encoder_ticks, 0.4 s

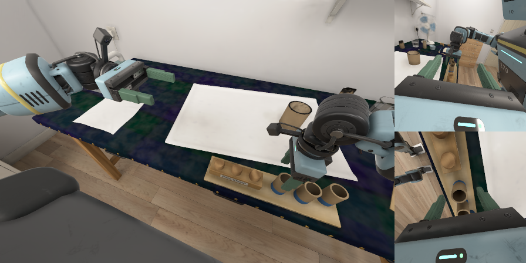R joints 126 35 -97 109 -88 85 -17, 478 -136 858, 1 0 -100, 100 2 0, 75. L joints 106 77 -74 111 -5 56 -87, 450 215 1067, 1 -100 0, -100 -1 -1, 85. Torso joints 344. Base. Head 22 48. Camera 209 29 1243, 62 25 -74, 37 -93 0
3483,2451,943,3294,1044,3011,1854,75,3256,2923,1209,3316,1995,2681,1053,85,344,0,0,2048,2294,2592

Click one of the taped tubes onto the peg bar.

3473,2462,919,3304,1025,2986,1853,75,3238,2922,1229,3316,1989,2682,1058,85,344,0,0,2048,2294,2592
